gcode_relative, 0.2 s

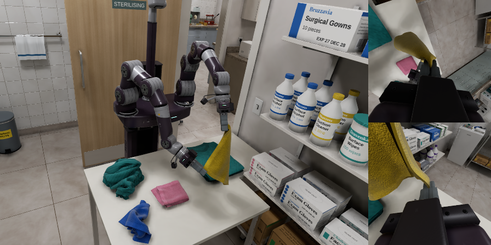R 574 8 1037, 78 48 -41, 60 -74 29, 4. L 556 99 1251, 42 -4 -91, 77 -52 38, 7. Base. Camera 1291 -624 1815, -72 49 -48, 51 85 10

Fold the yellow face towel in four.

T1 G91 G1 X-6.4 Y-9.3 Z9.3 A-4.3 B-1.0 C0.0 S0.0
T2 G91 G1 X-5.0 Y4.5 Z1.4 A3.9 B-0.5 C-6.1 S5.9
